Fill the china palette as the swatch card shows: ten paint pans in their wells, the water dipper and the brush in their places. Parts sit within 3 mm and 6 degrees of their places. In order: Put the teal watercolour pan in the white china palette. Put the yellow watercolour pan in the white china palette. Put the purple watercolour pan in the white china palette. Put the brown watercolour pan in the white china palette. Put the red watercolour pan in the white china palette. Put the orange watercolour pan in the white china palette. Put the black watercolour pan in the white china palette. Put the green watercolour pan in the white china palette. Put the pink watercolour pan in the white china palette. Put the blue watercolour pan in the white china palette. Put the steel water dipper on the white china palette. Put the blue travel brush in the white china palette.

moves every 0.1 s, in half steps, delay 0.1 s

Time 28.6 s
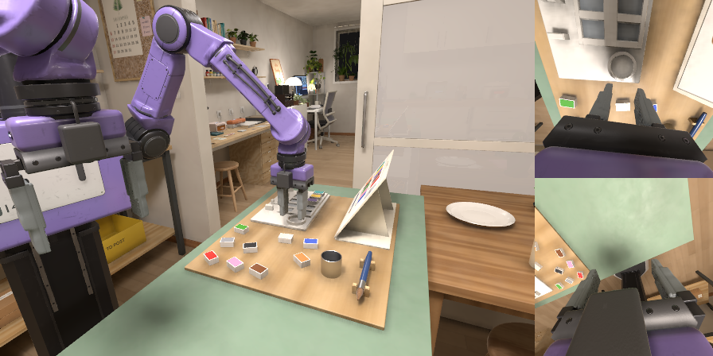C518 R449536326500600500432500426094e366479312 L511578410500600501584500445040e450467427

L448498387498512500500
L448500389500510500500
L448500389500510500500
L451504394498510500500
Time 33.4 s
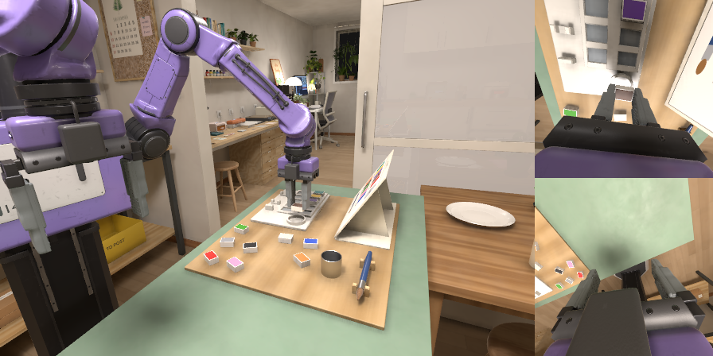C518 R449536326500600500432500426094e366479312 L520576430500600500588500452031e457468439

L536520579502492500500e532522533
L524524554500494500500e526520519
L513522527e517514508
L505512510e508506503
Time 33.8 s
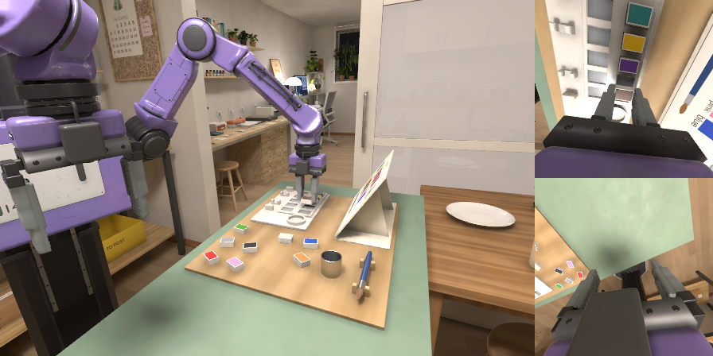C518 R449536326500600500432500426094e366480312 L526580443500600500590500456031e462472444

L500506500
hold
hold
hold
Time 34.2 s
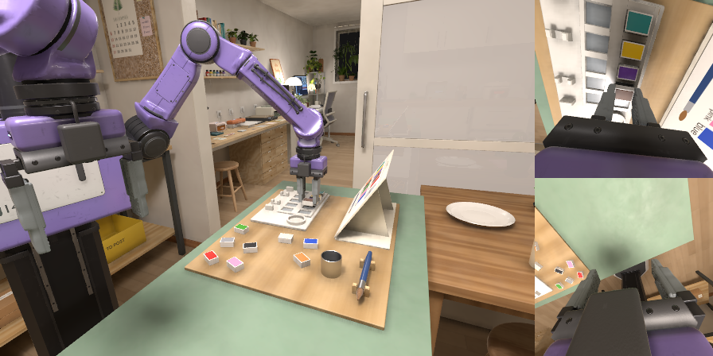C518 R449536326500600500432500426094e366479312 L527581444500600500590500456031e462472444

L500506498
L500512498
L500518498
L500516500
L500512500
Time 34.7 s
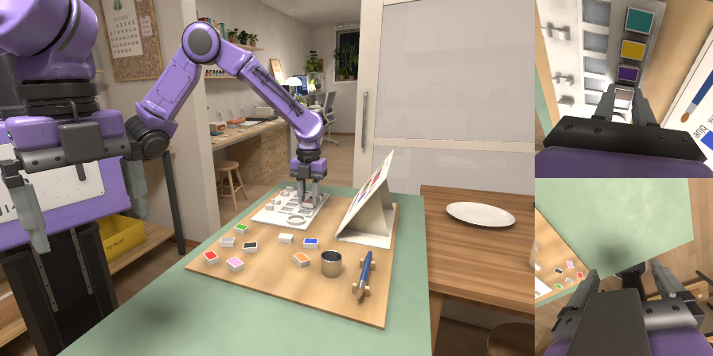C518 R449536326500600500432500426094e366479312 L527583443500600500590500456031e464473444

hold
hold
L500502498500500500510
L500502498500500500509
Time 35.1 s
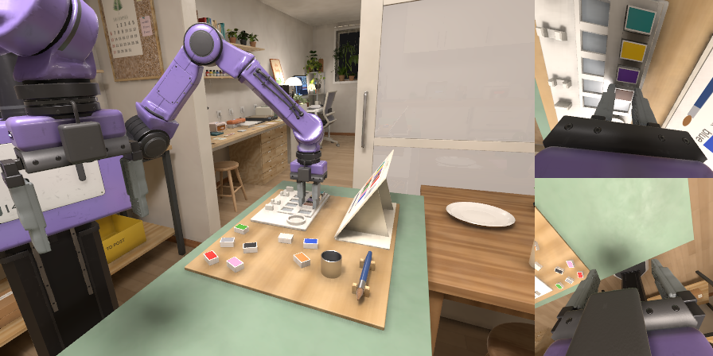C518 R449536326500600500432500426094e366479312 L527584444500600500590500456034e464474444

L500502500
hold
hold
hold
L498484498
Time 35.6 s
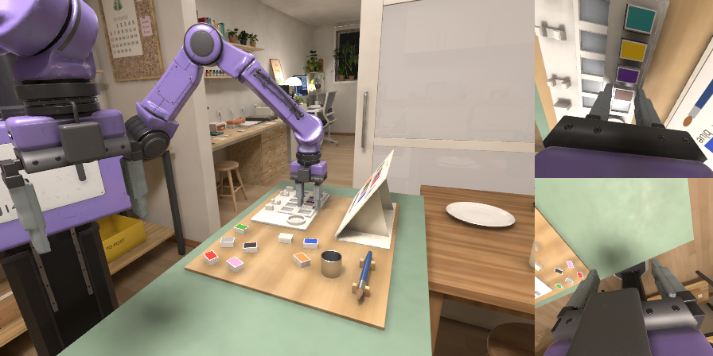C518 R449536326500600500432500426094e366479312 L527585443500600500590500456040e464474444

L491468491500502500500
L469460469500508500500
L444466445500516500500
L422480424500520500500
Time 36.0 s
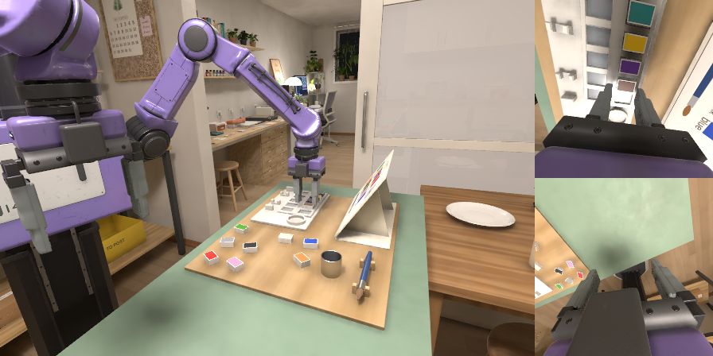C518 R449536326500600500432500426094e366479312 L522579439500600500588500453040e458469443

L411490413500522500500
L406496409500524500500
L404498407500524500500e442474460
L404500405500524502500e442478460
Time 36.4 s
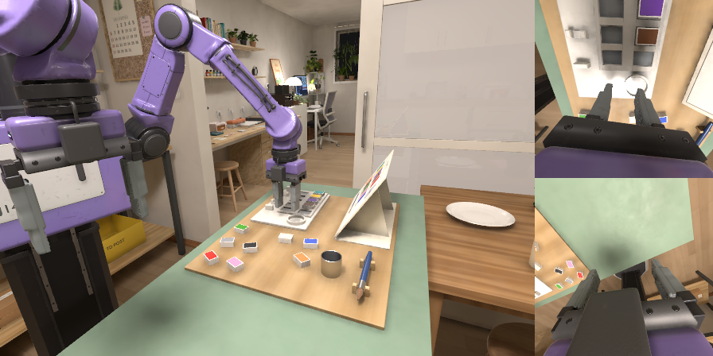C518 R449536326500600500432500426094e366479312 L506578424501600500580499440040e448463437

L404500405500524502500e444482462
L404500405500524502500e446486467
L404500405498524502500e447488471
L404500405498522500500e449490471
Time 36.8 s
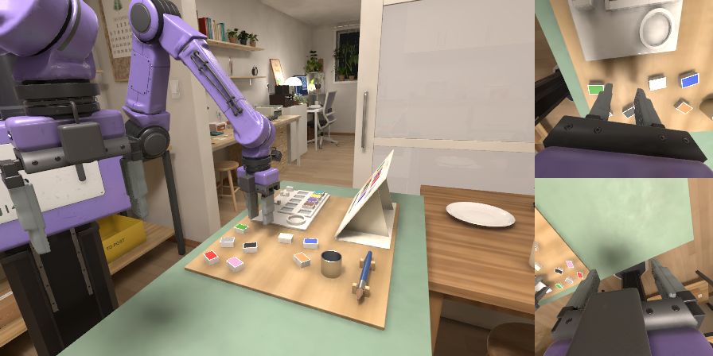C518 R449536326500600500432500426094e366480312 L489578407501600501571500429040e437461430

L404500405498522500500e451494473
L408502409498522500500e457496472
L415508416498522502500e467502473
L433514435498518502500
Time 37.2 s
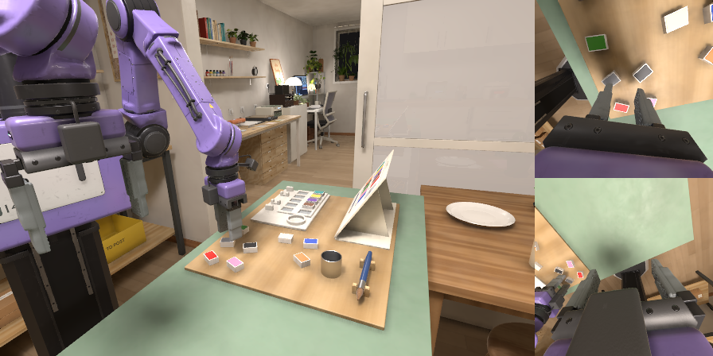C518 R449536326500600500432500426094e366479312 L472579392501600501561500420040e428460425

L453520455498512502500
L475518474498506502500
L491514487
hold
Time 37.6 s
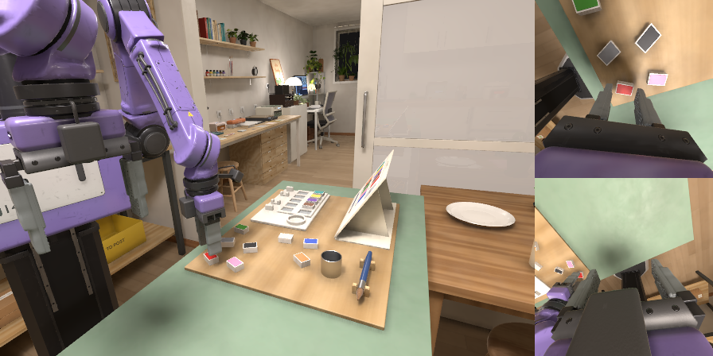C518 R449536326500600500432500426094e366480312 L466582386500600500556500417040e428461421

hold
hold
L500508500500502500500
L500518498
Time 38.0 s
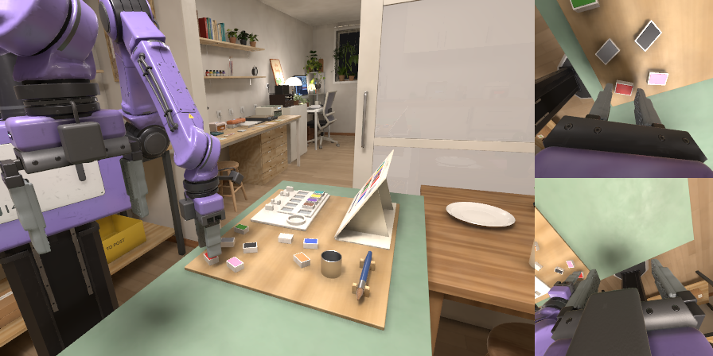C518 R449536326500600500432500426094e366480312 L466582386500600500556500417040e428461421

L500522498
L500522498
L500516500
L500510500
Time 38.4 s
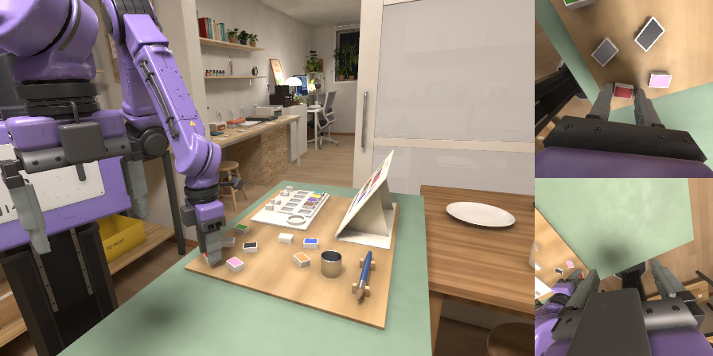C518 R449536326500600500432500426094e366480312 L466586385500600500555500417040e431462419

hold
hold
L500500500
L500500500500500500493
hold
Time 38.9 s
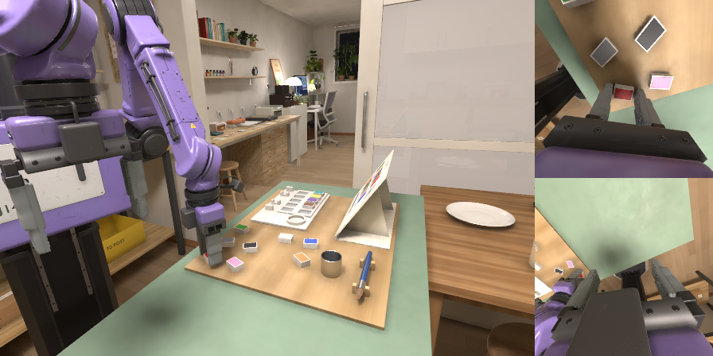C518 R449536326500600500432500426094e366480312 L466587385500600500555500417039e431463418

hold
L500500500500500500493
hold
hold
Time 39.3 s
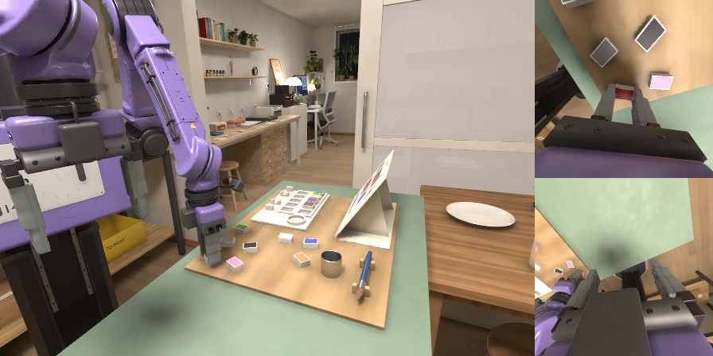C518 R449536326500600500432500426094e366480312 L466587385500600500555500417031e431463418

hold
L498500500500500500493
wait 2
L500500500
hold
L502492500
L502476502500498500500
L511458511500494500500
L527446529500488500500
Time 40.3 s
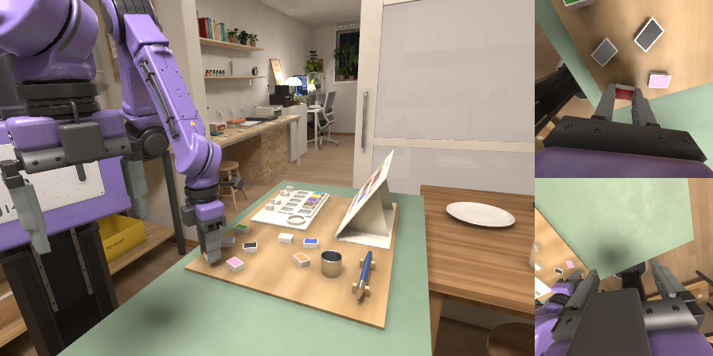C518 R449536326500600500432500426094e366480312 L466583386500600500556500417031e429461421

L551450549500482500500
L573466569500478500500e512492535
L589484579500476500500e529500525
L595496585502476500500
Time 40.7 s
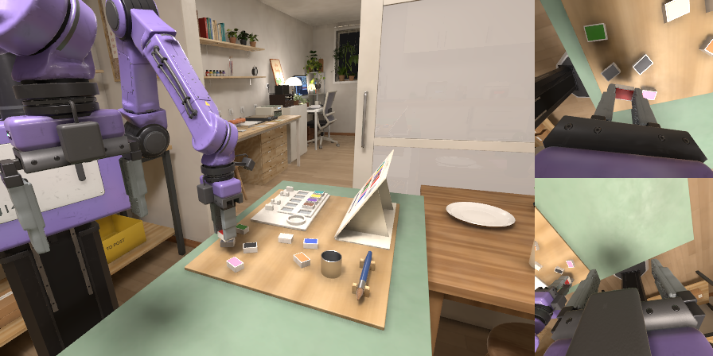C518 R449536326500600500432500426094e366479312 L478576396500600499566500425031e431459428

L595500585502476500500
L595500587502476498500
L594500589502476498500
L596500589502476498500e552516521
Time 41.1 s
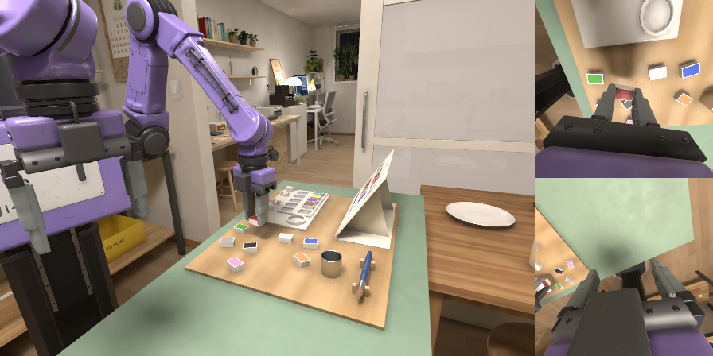C518 R449536326500600500432500426094e366480312 L495576411500600499576500435031e440461433

L596500589502476500500e556520520
L595500587502476498500e557524522
L593504585502478498500e559526524
L587508579502478498500e557530522
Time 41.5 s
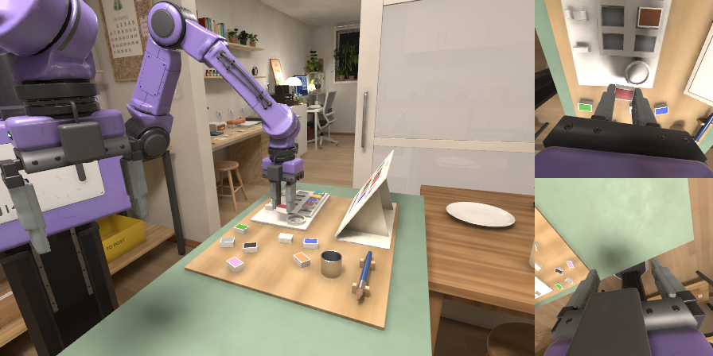C518 R449536326500600500432500426094e366479312 L512576426500600500585500447031e450465437

L573516567500482498500e552530519
L553524549500486500500
L531524529502490500500
L515518512
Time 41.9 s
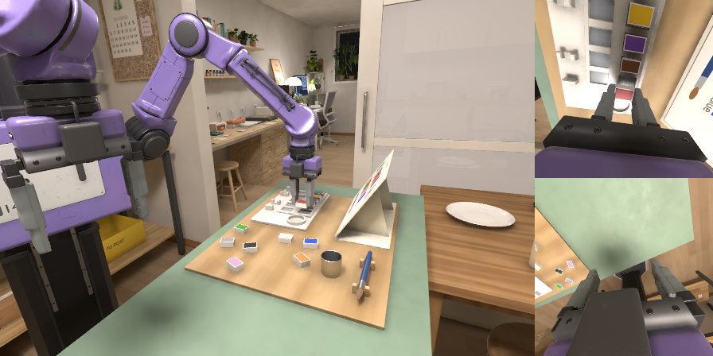C518 R449536326500600500432500426094e366479312 L522580436499600500590501456031e459470440

hold
L500504500500500498500
hold
hold
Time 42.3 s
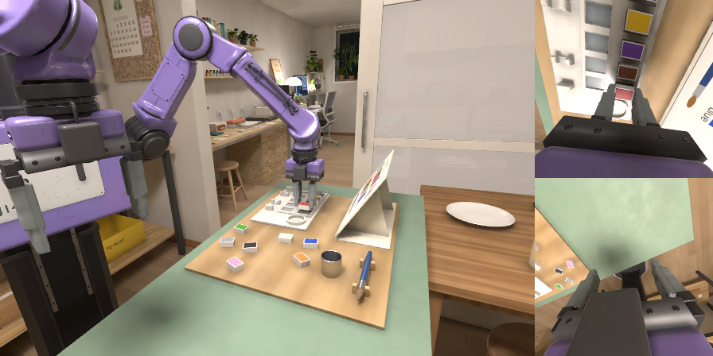C518 R449536326500600500432500426094e366479312 L523581436500600500590500457031e460471440

hold
hold
L500506498
L500512498
L500516500
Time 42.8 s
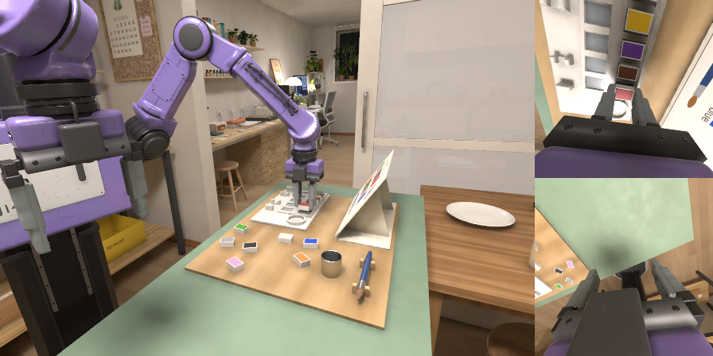C518 R449536326500600500432500426094e366479312 L523582436500600500590500457031e460471439

L500516500
L498512500
L498508500
hold
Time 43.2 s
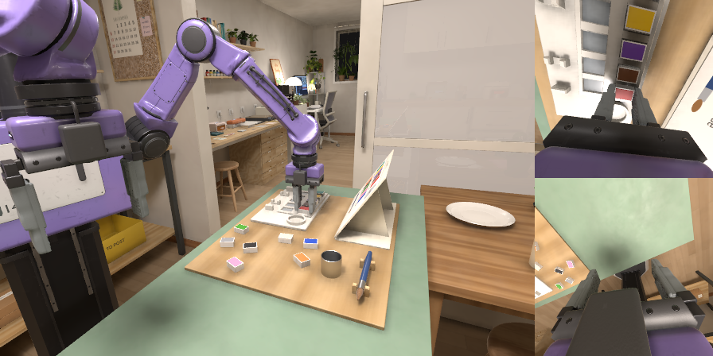C518 R449536326500600500432500426094e366479312 L523584436500600500590500457031e461472439

L500502500500500500510
L500500500500500500509
hold
hold
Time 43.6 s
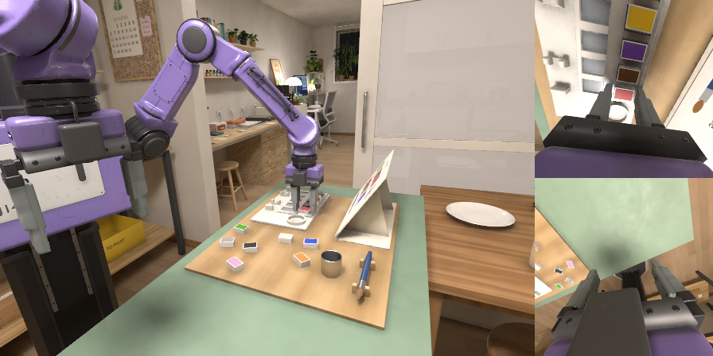C518 R449536326500600500432500426094e366479312 L523585436500600500590500457040e462472440

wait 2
L500484498500504500500
L499470490500508500500
L494456464500518500500
L489454435500528500500
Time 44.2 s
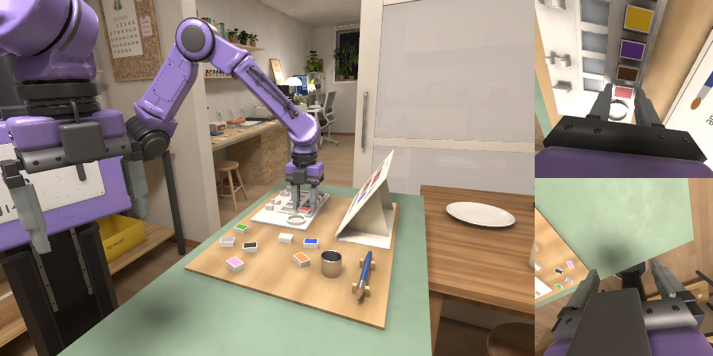C518 R449536326500600500432500426094e366479312 L523581435500600500589500454040e459470440

L484464403500536500500
L482476381500538500500
L483488371500538502500
L482494369500536502500e496508446
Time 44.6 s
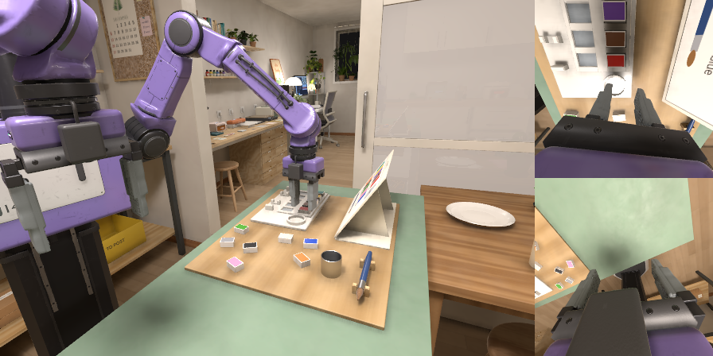C518 R449536326500600500432500426094e366479312 L520575418500600500577500436040e456469434

L484500369498536500500e500514444
L482504369498536500500
L485512375498538500500
L486522389500536500500
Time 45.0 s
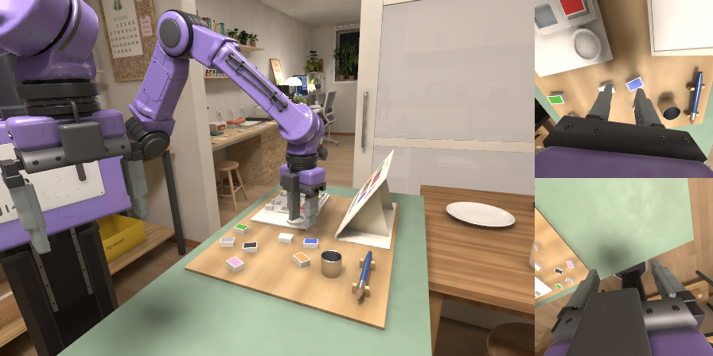C518 R449536326500600500432500426094e366479312 L517575394500600500561500420040e456472423

L492530420498530500500
L495534452498524500500
L498526478
L499516492
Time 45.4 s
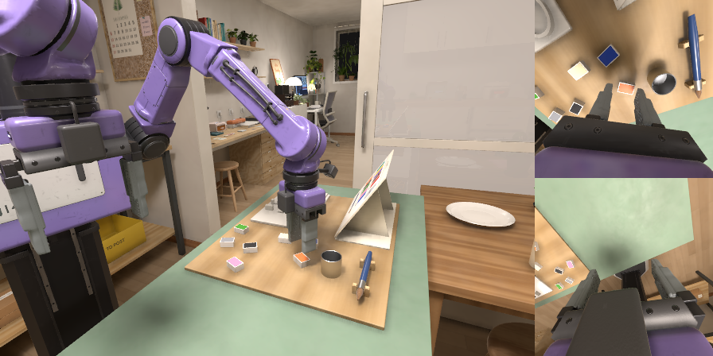C518 R449536326500600500432500426094e366479312 L515581381500600500545501411040e459476418

hold
hold
hold
L500510502
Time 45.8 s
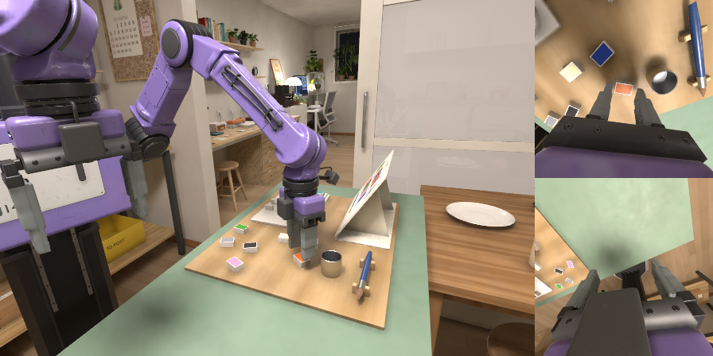C518 R449536326500600500432500426094e366479312 L515582380500600500544500410040e459477418

L500518500
L500524500
L500522500
L500516500
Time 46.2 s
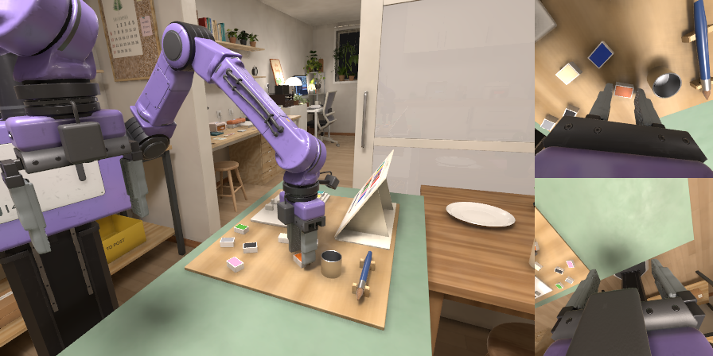C518 R449536326500600500432500426094e366479312 L515585380500600500544500410040e460478417

L500510500
hold
hold
hold
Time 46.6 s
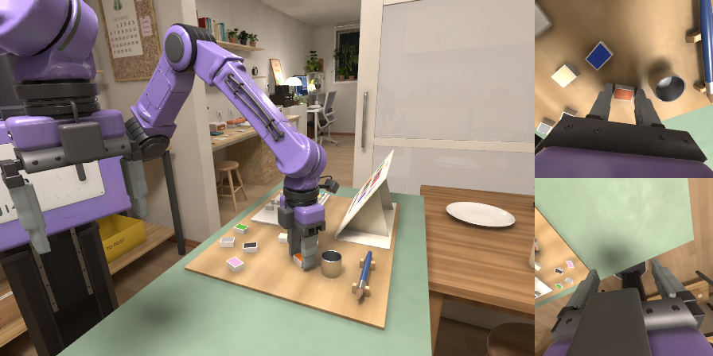C518 R449536326500600500432500426094e366479312 L515587380500600500544500410040e461479417

L500500500500502500493
hold
hold
L498500500500500500493
hold
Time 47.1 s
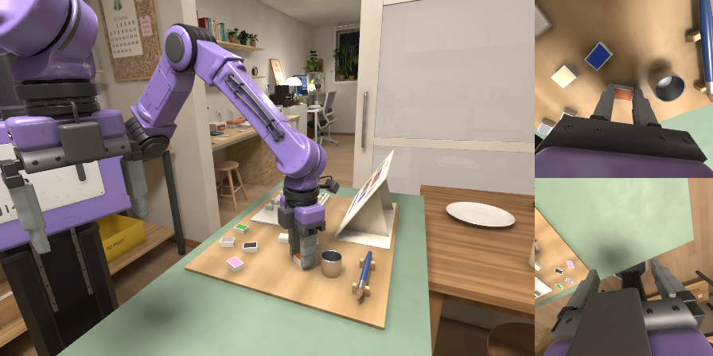C518 R449536326500600500432500426094e366479312 L515587380500600500543500410031e461479417

hold
L500500500
L500500500500500500493
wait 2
L500484502500498500500
L501466508500496500500
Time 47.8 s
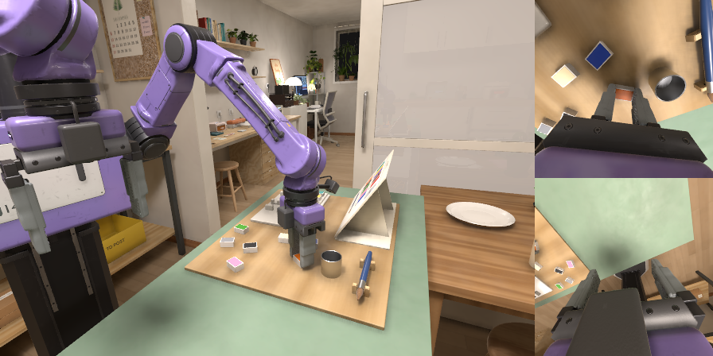C518 R449536326500600500432500426094e366479312 L515586380500600500544500410031e461479417

L503448532500490498500
L506444562502482500500
L508456596502478500500e479464546
L512476617500476502500e485470552
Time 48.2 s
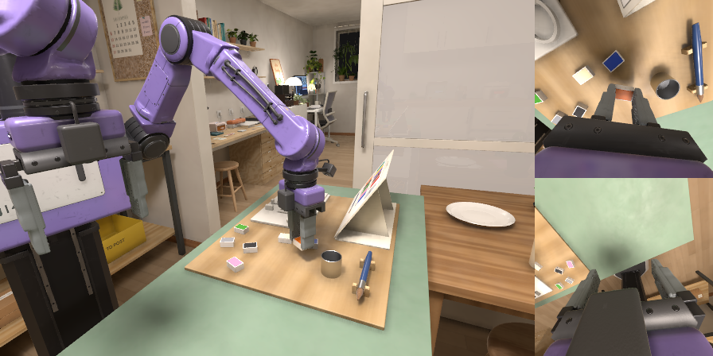C518 R449536326500600500432500426094e366479312 L516577389500600500552500414031e457473423

L513492629500474500500e492478557
L514498631500474500500e496484559
L512500633502474500500e498486559
L512500633502474500500e500490556
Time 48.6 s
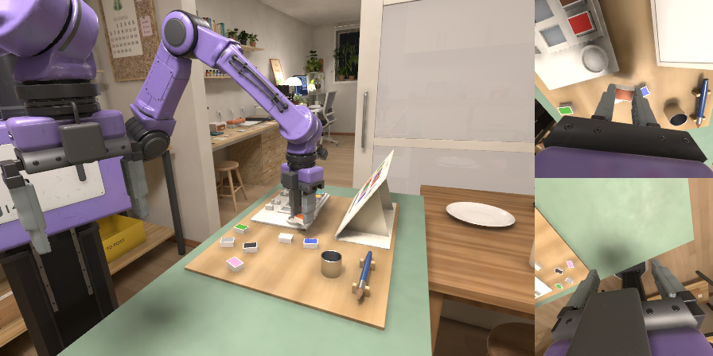C518 R449536326500600500432500426094e366480312 L519576413500600499565499424031e456469434

L514500633502474500500e502494554
L514500633502474500500e501498552
L514500631500474500500e503500552
L514500631500474500500
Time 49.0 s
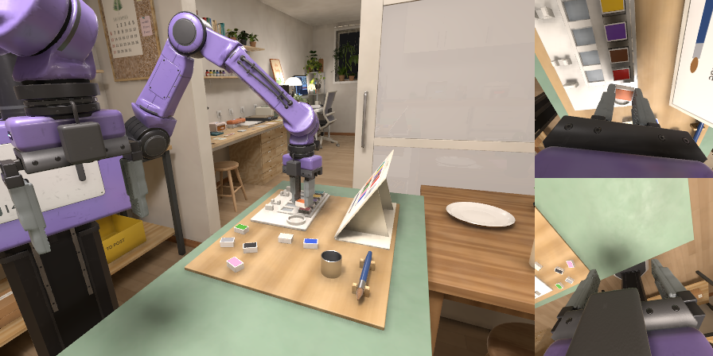C518 R449536326500600500432500426094e366480312 L521576436500600500576500435031e457468444

L514498631502476500500
L512500632502476500500e510510539
L511504628502476500500e513514527
L512510615502476500500e520518516
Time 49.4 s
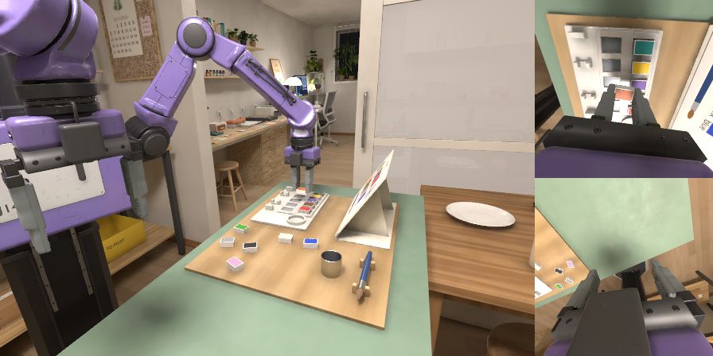C518 R449536326500600500432500426094e366479312 L524577460500600499585500448031e458470453

L509518588502482500500e525520505
L506524560502486500500e524520503
L503522530e518514500
L501514512
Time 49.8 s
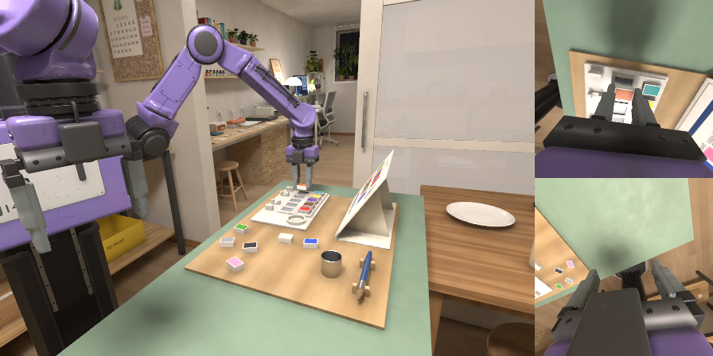C518 R449536326500600500432500426094e366480312 L526580472500600500590500456031e462473454

hold
hold
hold
L500508500
L502514500
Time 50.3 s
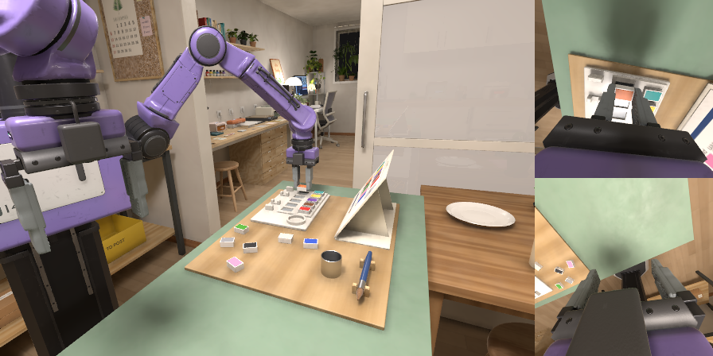C518 R449536326500600500432500426094e366479312 L526581473500600501590500456031e463474454

L502518502498500500500
L502516500
L500512500
hold
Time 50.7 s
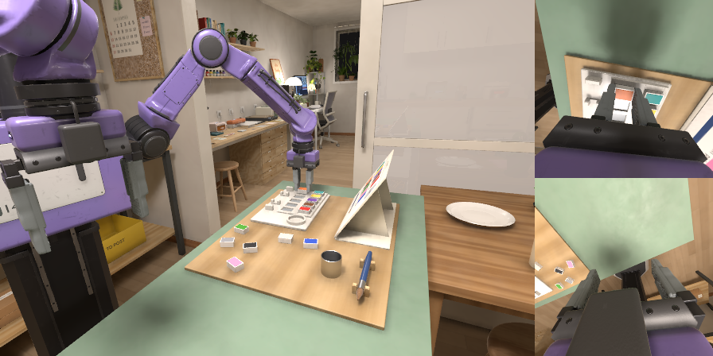C518 R449536326500600500432500426094e366479312 L526584473500600500590500456031e464475455

L500506500
L500504502500500500510
L500502502500500500509
hold
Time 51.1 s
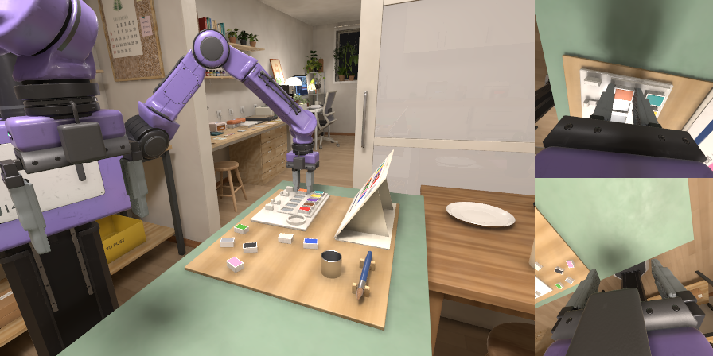C518 R449536326500600500432500426094e366479312 L526585473500600500590500456041e465475455

hold
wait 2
L500484496
L495470490500496500500
L485462467500492500500
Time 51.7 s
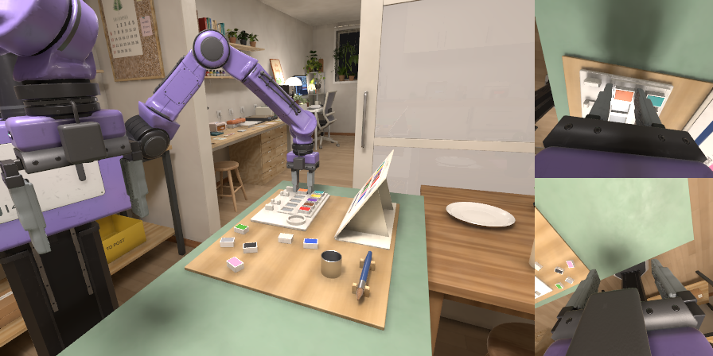C518 R449536326500600500432500426094e366479312 L526584472500600500590500456040e463474454

L470468441500488500500
L457478412500484500500
L449488397500480500500e462470427
L446496389500478500500
